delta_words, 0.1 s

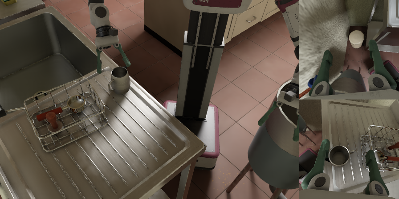R -137 760 808, 26 64 -73, -94 -2 -35, 100. L 422 773 525, -36 73 -58, -86 -2 51, 100. Camera 896, 0 76 65, 100 0 0

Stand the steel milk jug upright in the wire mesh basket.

R right 15 up 1 away 18 tipnear 3 cw 6 tipright 2 L right 0
